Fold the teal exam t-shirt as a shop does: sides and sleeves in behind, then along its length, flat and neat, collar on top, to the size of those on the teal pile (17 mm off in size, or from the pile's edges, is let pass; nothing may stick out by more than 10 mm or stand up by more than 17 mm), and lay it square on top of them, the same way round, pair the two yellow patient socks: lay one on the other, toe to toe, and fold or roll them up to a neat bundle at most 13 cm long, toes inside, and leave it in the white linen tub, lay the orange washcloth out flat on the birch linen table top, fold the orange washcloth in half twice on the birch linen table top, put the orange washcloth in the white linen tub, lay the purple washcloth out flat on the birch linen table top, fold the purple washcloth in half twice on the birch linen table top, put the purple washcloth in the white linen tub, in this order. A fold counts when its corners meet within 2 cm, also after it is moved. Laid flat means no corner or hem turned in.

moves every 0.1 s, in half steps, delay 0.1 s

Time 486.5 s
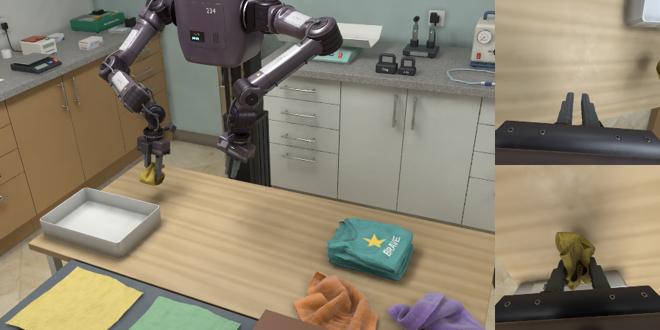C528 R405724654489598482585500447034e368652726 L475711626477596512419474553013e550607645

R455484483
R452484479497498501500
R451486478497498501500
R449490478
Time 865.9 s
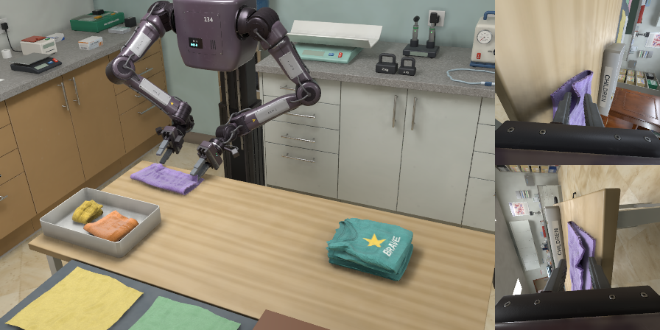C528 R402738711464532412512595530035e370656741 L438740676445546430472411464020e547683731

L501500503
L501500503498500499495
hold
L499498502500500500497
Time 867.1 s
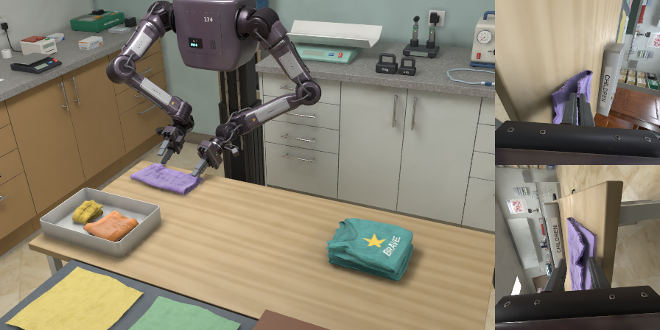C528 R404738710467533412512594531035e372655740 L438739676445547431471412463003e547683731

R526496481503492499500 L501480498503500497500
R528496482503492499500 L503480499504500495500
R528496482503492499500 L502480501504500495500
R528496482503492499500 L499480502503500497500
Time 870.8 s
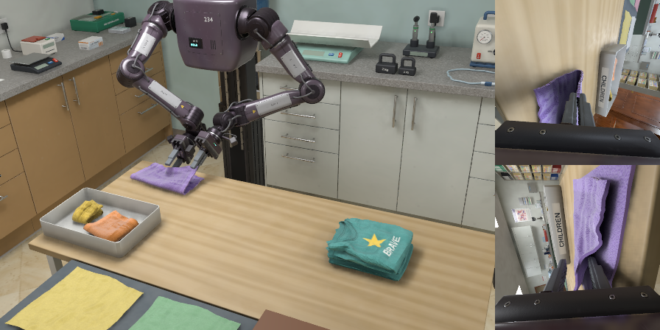C528 R413736688457531415514595528035e381657736 L438731675448554434466416457003e550680728

R486496511501504498500
R486496511500504500500
R488498512500504500500
R488496512500504500500
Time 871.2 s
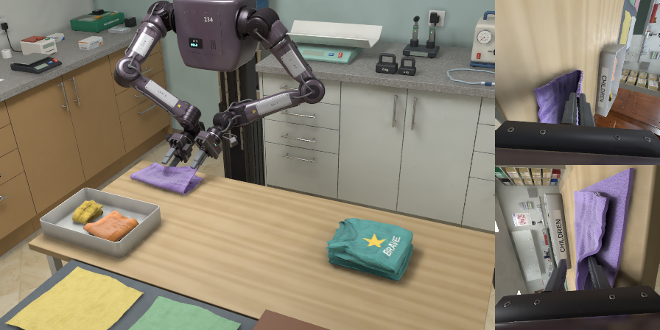C528 R410736690455532417515595528035e378658738 L438731675448554434466416457003e550680728

R488496512
R489498510501502498500
R489498510503504499500
R492498509
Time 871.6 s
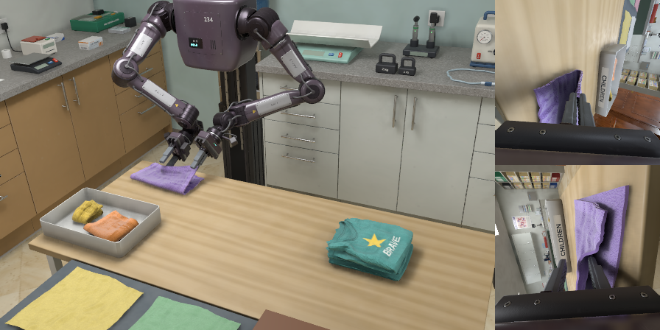C528 R408735692453533418517594528035e375658740 L438731675448554434466416457003e550680728

hold
R498498504
hold
hold
R499502502500500500495
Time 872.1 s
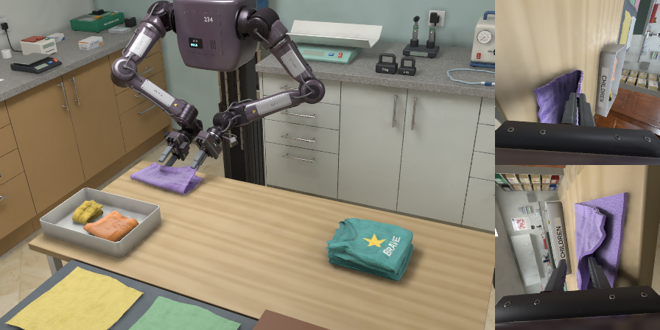C528 R407735693453534419517594529035e373658741 L438731675448554434466416457003e550680728

R499504502503500499500
R500506504503500497500
R500506504503502497500
R500506504503502497495
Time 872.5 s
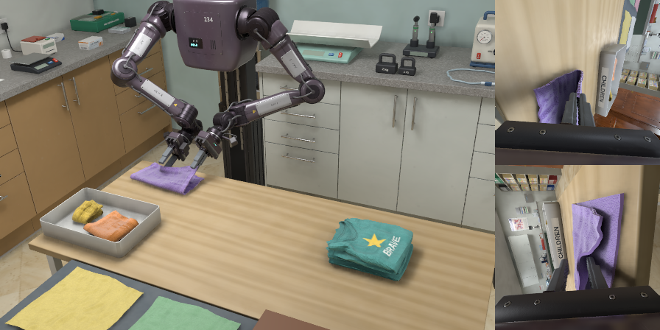C528 R407736693453536419518593531030e374658741 L438731675448554434466416457003e550680728

R500506504503500497500
R500506504505500498495
R501506503505500498500
R501506503503500497495
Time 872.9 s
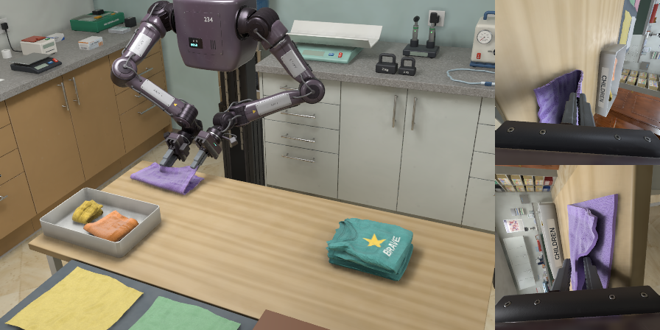C528 R407738693453539421520592534020e374658741 L438731675448554434466416457003e550680728

R501504503503500497500
R498504504503500497495
R498504504503500497500
R501502503503500499497
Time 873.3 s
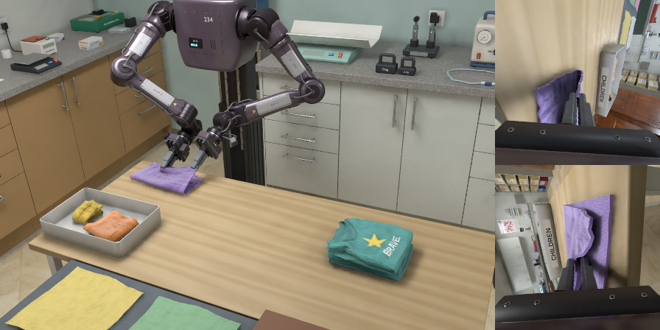C528 R407739694454543422522591537010e373657740 L438731675448554434466416457003e550680728

R501500503
R498500504500500500497
hold
hold
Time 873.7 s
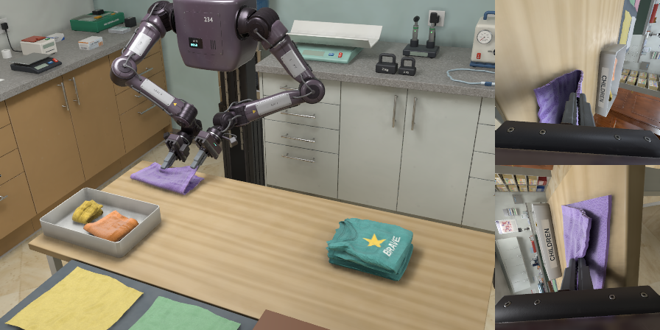C528 R407740694454543422522590537002e373657740 L438731675448554434466416457003e550680728

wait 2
R502494505500500500504 L500500504497500501500
R503492508497500501500 L503504508497500503500
R503490512e496510509 L505506509496500505500
R505490513497498501500e497510507 L505506509493498506500
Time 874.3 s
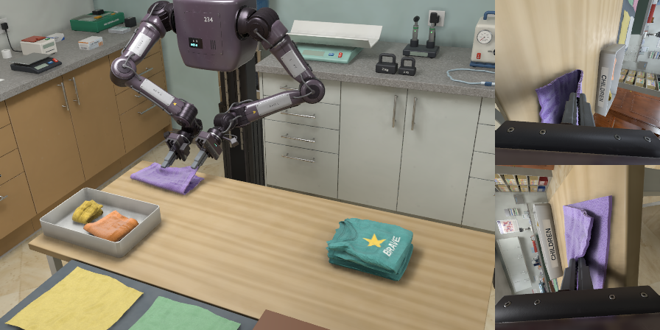C528 R407739694454542422522591536002e373658741 L439731676447552433467415459003e550680728

R505490513497498501500 L505508509493498506500
R505492513497498503500 L505510509493498506500
R503494512495498502500 L505510509491498505500
R505496513495500502500 L503512508491498505500
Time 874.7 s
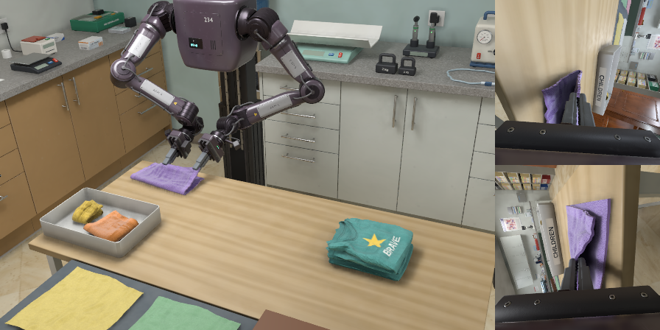C528 R409737697455540420520592535002e372660743 L440733677446546430472411463003e550681730

R505496513495500502500 L502512505491498507500
R503498512495498502500 L502512505491498507500
R504502511495498502500 L502512505491500505500
R505506509494498504500 L502512505493500506500
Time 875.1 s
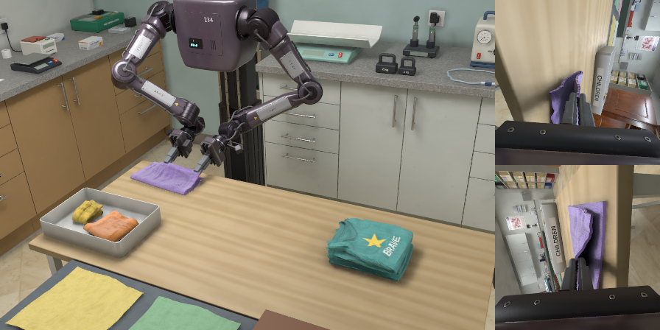C528 R410737699455536418518593531002e372662744 L440736678445539426476408469003e549682733

R503510508494498504500 L500510504493498506500
R503508508 L501510503493498506500
R503508508497500503500 L501510503493500506500
R501508507 L499508502494500504500
